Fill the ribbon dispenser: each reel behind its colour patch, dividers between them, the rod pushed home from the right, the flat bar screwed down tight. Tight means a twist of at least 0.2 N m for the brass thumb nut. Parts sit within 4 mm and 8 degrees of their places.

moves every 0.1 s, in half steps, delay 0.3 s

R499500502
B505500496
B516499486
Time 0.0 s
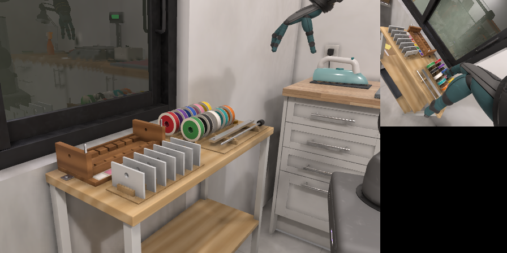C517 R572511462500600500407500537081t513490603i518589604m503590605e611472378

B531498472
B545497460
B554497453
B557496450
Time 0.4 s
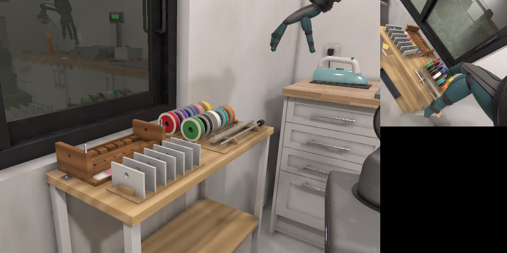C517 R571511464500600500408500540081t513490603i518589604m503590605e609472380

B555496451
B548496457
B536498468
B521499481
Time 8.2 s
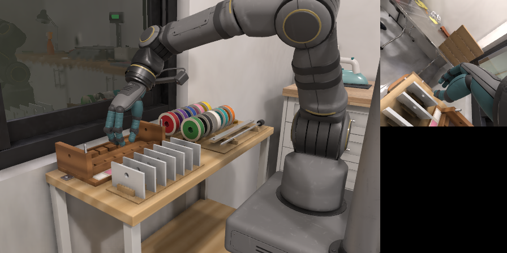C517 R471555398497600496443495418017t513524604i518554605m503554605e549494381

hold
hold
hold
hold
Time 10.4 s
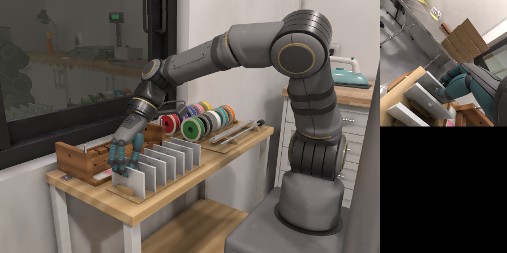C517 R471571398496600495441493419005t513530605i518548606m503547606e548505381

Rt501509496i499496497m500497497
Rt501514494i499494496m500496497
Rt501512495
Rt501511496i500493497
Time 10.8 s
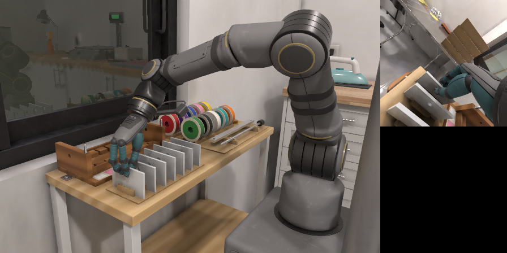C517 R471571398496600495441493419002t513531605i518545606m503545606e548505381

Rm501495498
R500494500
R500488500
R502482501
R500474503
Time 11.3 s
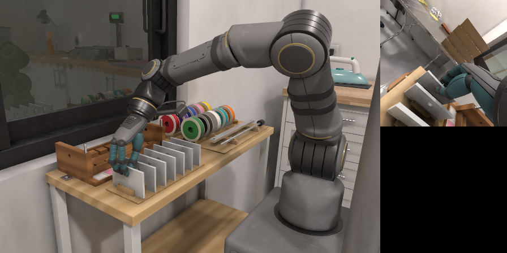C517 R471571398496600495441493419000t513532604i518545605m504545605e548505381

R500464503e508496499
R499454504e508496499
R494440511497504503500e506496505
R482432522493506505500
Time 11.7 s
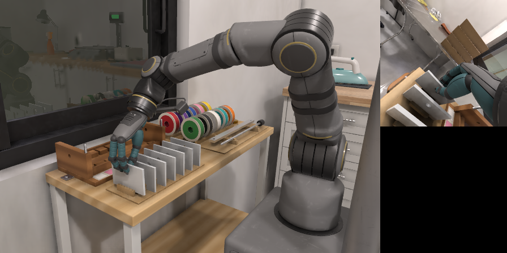C517 R471569398496600495441493419000t513532604i518545605m504545605e549505381

R457442553488514511500
R432460581482520516500e442512543
R413480605477526522500e417524552
R405494616474528526500e407536559
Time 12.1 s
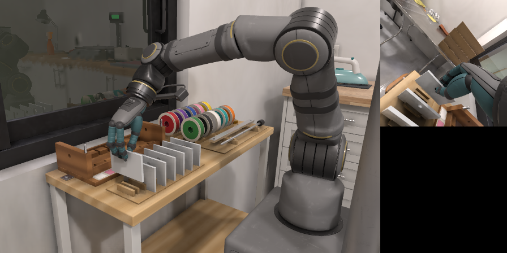C517 R470561399495600494440492420000t513532604i518545605m504545605e550504382

R401502620473530527500e406544566
R406510617474530526500e414550569
R426532592481524521500
R453550562487516516500
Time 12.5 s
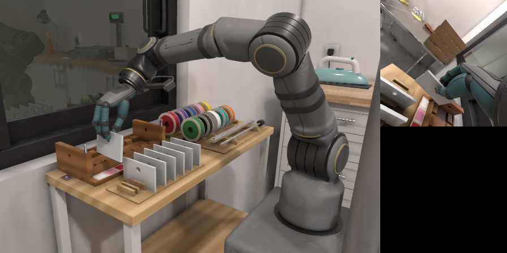C517 R458555412484598485433478429000t513532604i518545605m504545605e540507389

R477546532
hold
R498512506499502502500
hold
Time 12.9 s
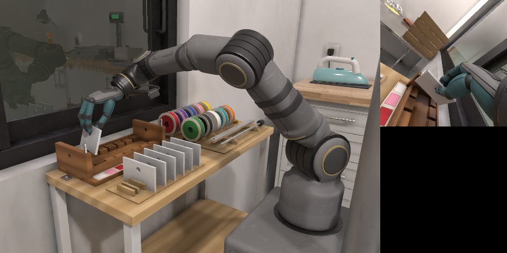C517 R445559426471593476428463442000t513532604i518545605m504545605e528514398

hold
hold
hold
hold
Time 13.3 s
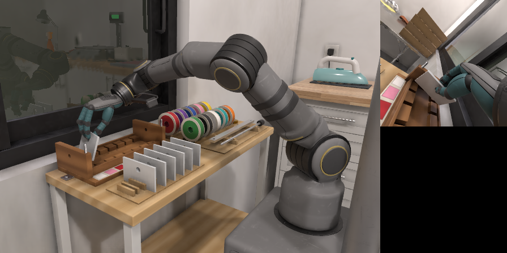C517 R444563428469592476427461444000t513532604i518545605m504545605e526515399

hold
R500498500
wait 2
R502502501502500501500
R502506501503498505500
R503510500505496509500
R501514498
R500514500
R500512503500498503500
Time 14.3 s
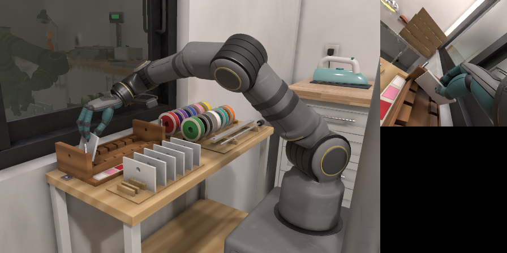C517 R444563428468592476428460443000t513532604i518545605m504545605e526515399

R500508503500496503500
R499504504502486501500
R496502505500472500500
R497502507500464500500
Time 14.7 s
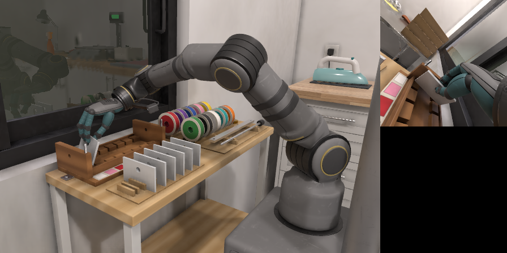C517 R444565427465591477430459441000t513532604i518545605m504545605e526515399

R497500507498464499500
R498500506500468500500
R496500505500470500500
R497500503499478502500
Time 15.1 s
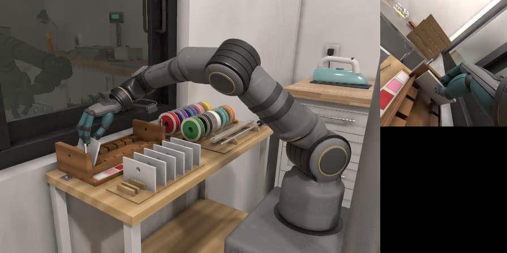C517 R443566428468591474437459434000t513532604i518545605m504545605e523518402

R500502503499488502500
R502502501
R502502501500500500500
R502502504
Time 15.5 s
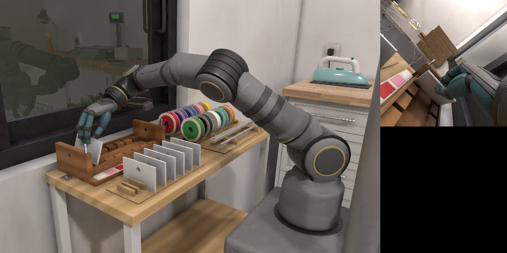C517 R443566428473591469449459424000t513532604i518545605m504545605e519523409

R503504505
R503502505507500495500e495506493
R500500503517496488500
R498498499528498481500
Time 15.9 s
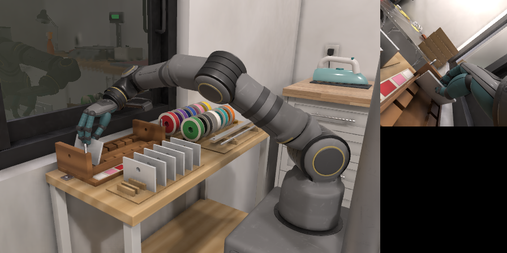C517 R443566428473591468451459423000t513532604i518545605m504545605e519524409

R498498496534500476500
R497498495530504478500
R496498492524506483500
R493498489517504488500
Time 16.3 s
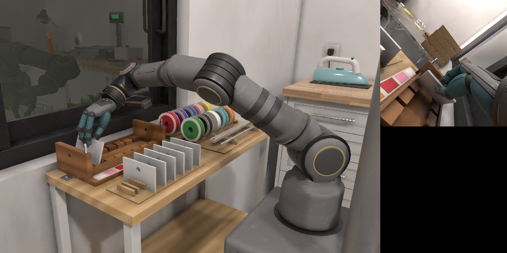C517 R443567429478594474450466420000t513532604i518545605m504545605e518525408

R492500488512502492500
R492500488509502495500
R492502488507502495500
R492504488507502495500
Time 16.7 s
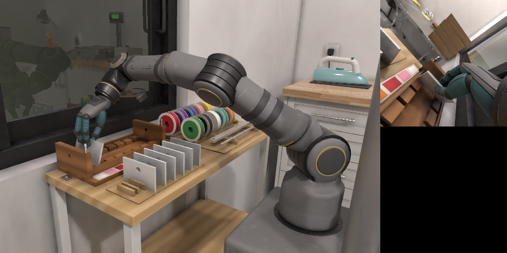C517 R443567428487599489445484418001t513532604i518545605m504545605e518524404

R492506491507500495500
R495508493505500497500
R497508497
R500506500
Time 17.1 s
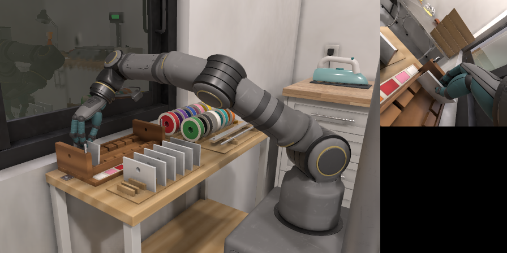C517 R441568426490599494444489418000t513532604i518545605m504545605e518525403

hold
hold
hold
Rt501509497i499496498m500496498
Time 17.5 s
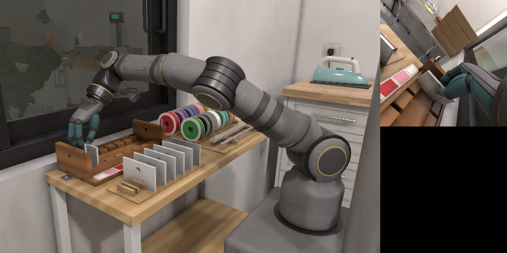C517 R440569425492600496444492418000t513532604i518545605m504545605e518526402

Rt500503499i500499499m500499499
Rt500499500i500501500m500501500
Rt500498500i500501500m500501500
Rt500498500i500501500m500502500
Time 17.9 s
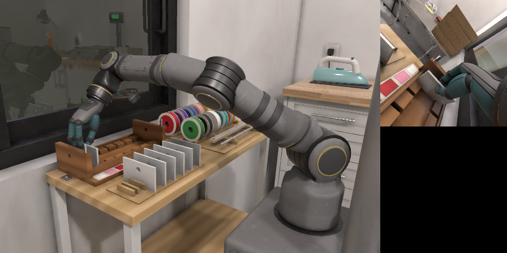C517 R440569425492600496444492417001t513532604i518545605m504545605e517526402

Rt500498500i500502500m500503500
Rt500495500i500506500m500508500
Rt500495500m500510500
Ri500505501m500511501
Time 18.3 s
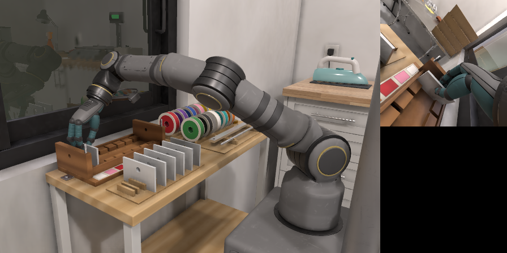C517 R440569425492600496444492417005t513529604i518547605m504546605e517526402

Rm499511502
Rm499511502
Rm499511503
R498496496m499512503
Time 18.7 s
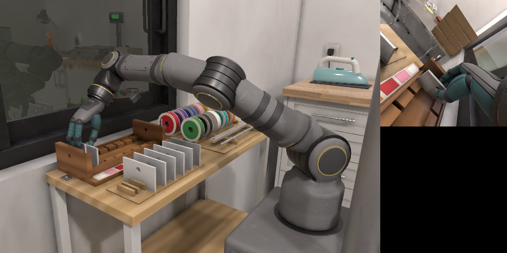C517 R441569426492600496444492418014t513525604i518553605m504550603e518526402

R499478494
R505458491m499512503
R529442477500500497500m499512503e523470475
R559440465m500502501e542450451
R586454451500502497500m501494499e563436428
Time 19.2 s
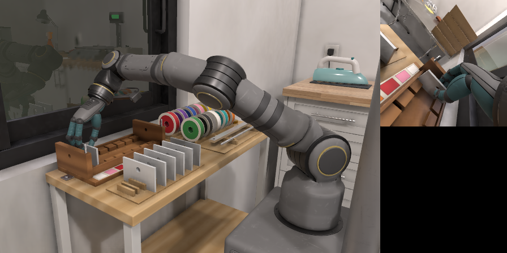C517 R441568426492600496444492418016t513524604i518554606m503553604e518525402

R603472442499502494500m501492499e581430421
R613488436e596432425
R617498435499500494500e605436433
R617504435499500494500e612444444
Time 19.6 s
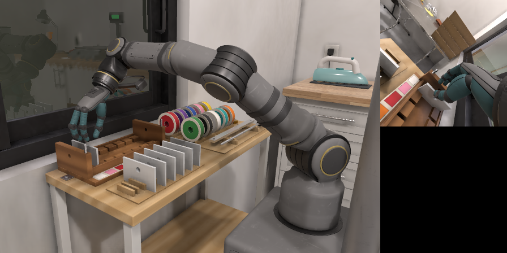C517 R447560421492600496444493418021t513524604i518554606m503560606e523519396

R611512438498500493500e607454453
R587526452
R558538469
R531534484
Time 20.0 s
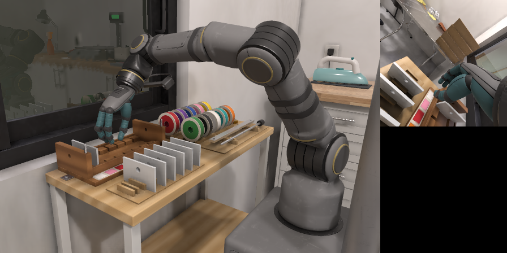C517 R467558410495600496443494418018t513524604i518554606m504555606e543507383

hold
R506508499
hold
hold
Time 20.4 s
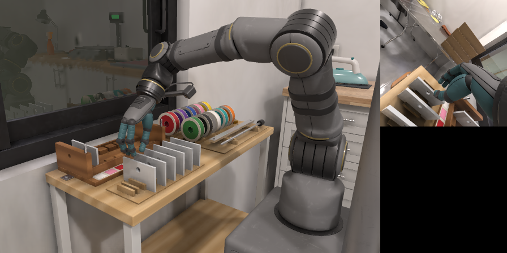C517 R476563405496600495442494418018t513524604i518554606m504555606e549505381

hold
R500512503
R499526504500502500500
R499536504
R500536503
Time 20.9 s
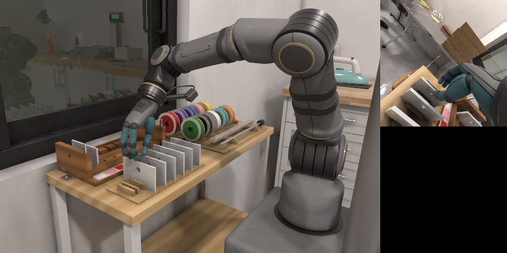C517 R477564404497600495442494418018t513524604i518554606m504555606e550505380

R499528502
hold
hold
hold
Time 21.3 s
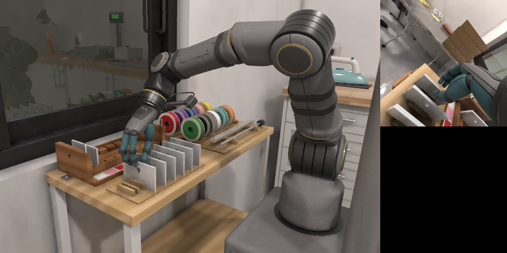C517 R477569405497600495442495419018t513524604i518554606m504555606e548505381

hold
Rt500501501i500496500m500496500
Rt500503501i500494500m500494500
Rt500504500i500494499m500494499
R502498501t500506500i500493500m500494500
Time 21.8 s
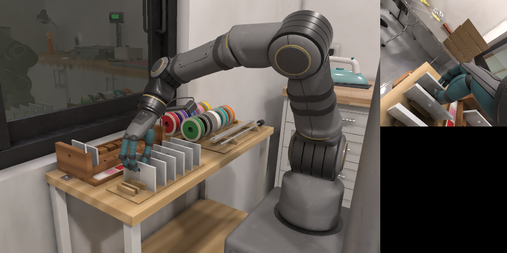C517 R476571404497600496442495419018t513524604i518554606m504555606e548505381

Rt500506500i500494500m500494500
Rt500505500i500494500m500495500
Ri500497499
R500500503t500506498i499495498m500499499
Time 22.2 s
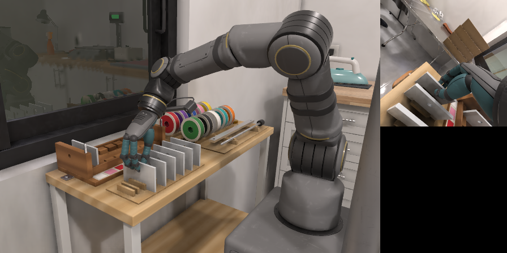C517 R476571404497600496442495419008t513528605i518547606m504548605e548505381

Rt501511496i499493497m500498498
R500496503t501514494i499491496m500497497
R500488503t501513495m500496498
R500480503t501513495m500495498
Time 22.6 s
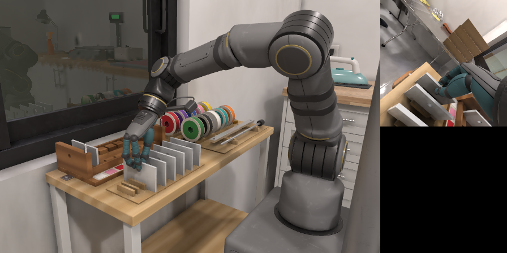C517 R477570404497600496442495419002t513530605i518544606m504545606e548505381

R502474501i499491497
R500464500e507498498
R499454502499500502500e508498499
R491440511497502503500e503496505
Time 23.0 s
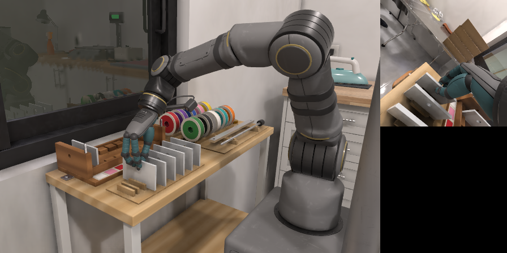C517 R477569405497600496442495419000t513531604i518544605m503545605e548505381

R481432523493506505500
R456444552488514511500
R432462581481520518500e445506556
R412482604477526522500e422520565
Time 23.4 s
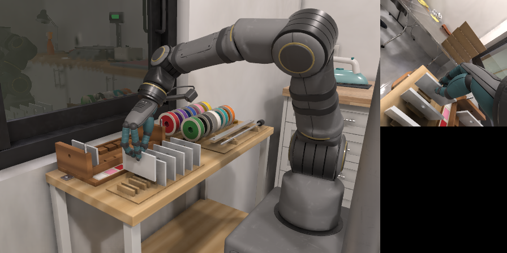C517 R476563405496600495442494419000t513531604i518544606m503545605e550505381

R403492614474530526500e410534571
R399502616473530527500e410544574
R404510613473530527500e417550575
R426530589480524522500
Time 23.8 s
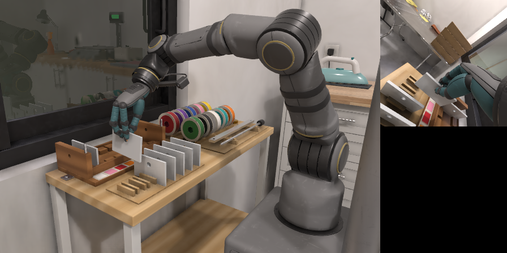C517 R467556414488599488436483425000t513531604i518544606m503545605e543505388

R452548559486516514500
R475544531
hold
hold
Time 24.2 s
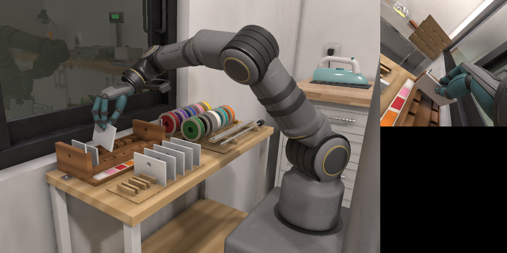C517 R452557430473594478429465439000t513531604i518544606m503545605e529512399

hold
Ri499490496m501496499
hold
R502500501499502502500
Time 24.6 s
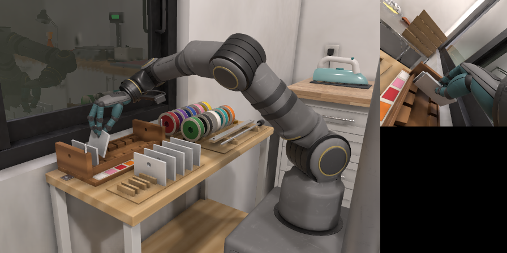C517 R448562434470592476428461443000t513531604i518544606m503545605e526515402

R502504501496500502500
R500508503490500502500
R500512503489500504500
R500514503
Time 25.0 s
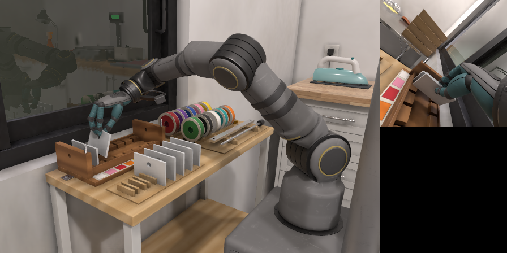C517 R448562434469592476428461443000t513531604i519543606m504545606e526515402

R502514501494498501500
R502510501497496500500
R499506502500490500500
R496504505500476500500
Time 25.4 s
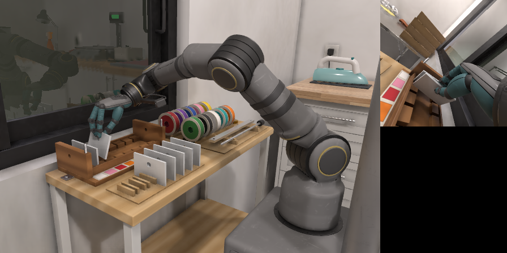C517 R448564434468590472428457445000t513531604i519543606m504545606e525516403

R495502506500466500500
R497502507500464500500
R498500506500466500500
R498500506500470500500
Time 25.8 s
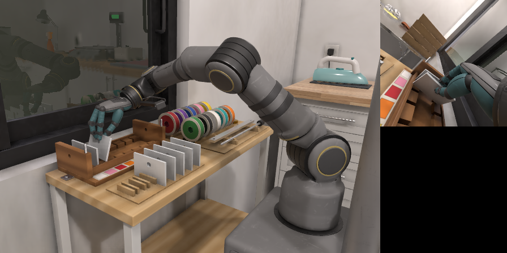C517 R448565434469590469431457442000t513531604i519543606m504545606e524517405

R498500506500476500500t502513496m500495497
R499502504
hold
R500504500
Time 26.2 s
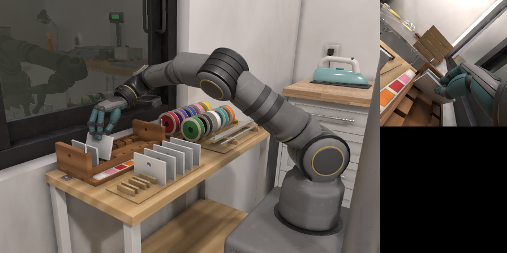C517 R448565434476590464443457430000t513531604i519543606m504545606e520523412

R502504501
R503506503
R502506504503500497500
R499504502513498490500e493508489
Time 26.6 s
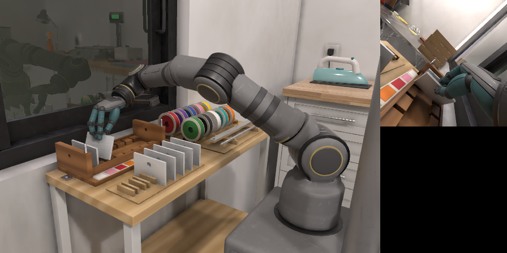C517 R447566435478590463448457426000t514531605i519543606m504544605e519525414

R497504497524498483500
R497504495533500478500
R495504493533504478500
R500500503495500503500m500498499
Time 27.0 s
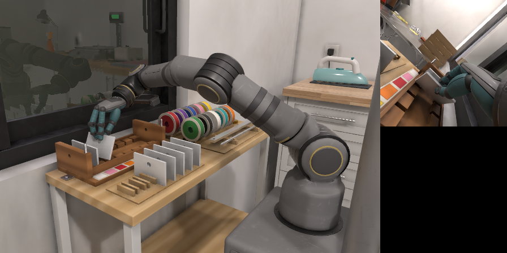C517 R448566436479591464447459426000t514531605i519543606m504544605e519525414

hold
hold
hold
hold
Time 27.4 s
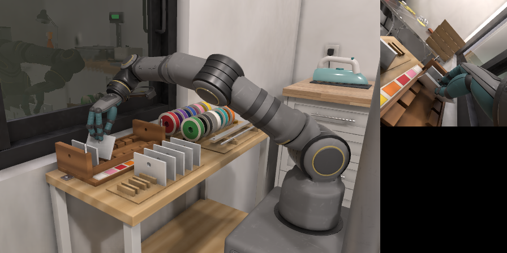C517 R448566435488597477444474421000t514530605i519542605m504543605e518525411

hold
R501488498500504500500
R501478498503508500500
R501476496508518499500
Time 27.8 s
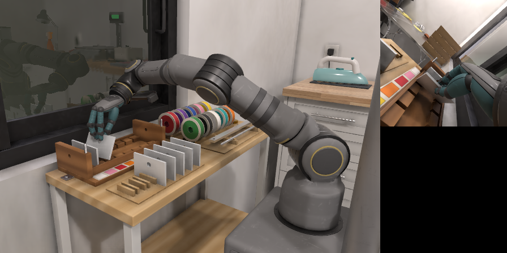C517 R448566436483594469446465423000t514530605i519543606m504544605e518525413

R501482493512528497500
R502488488515536497500e524464435
R502492488517538495500e527466432
R502494491515534497500
